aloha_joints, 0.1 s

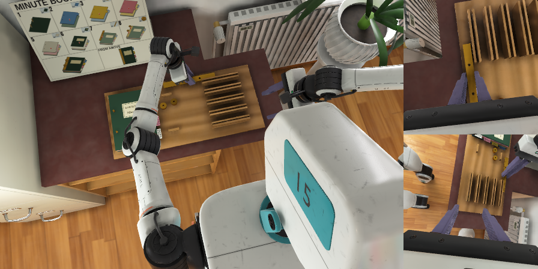R joints 136 44 -137 130 -78 41 161, 393 -126 987, 20 30 -93, 98 0 21, 65. L joints 62 9 -48 46 -119 86 -65, 608 85 829, 0 -31 -95, -100 0 0, 21. Torso joints 381. Base. Camera 97 161 1913, 26 -6 -96, -22 -98 0
[1.084, 0.161, -0.844, 0.797, -2.069, 1.497, -1.142, 0.16, 2.371, 0.767, -2.395, 2.275, -1.364, 0.722, 2.807, 0.51, 0.381, 0.000, 0.000, 0.000]

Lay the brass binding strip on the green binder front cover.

[1.102, 0.211, -0.827, 0.904, -2.044, 1.565, -1.062, 0.00, 2.371, 0.765, -2.393, 2.274, -1.363, 0.724, 2.808, 0.51, 0.381, 0.000, 0.000, 0.000]
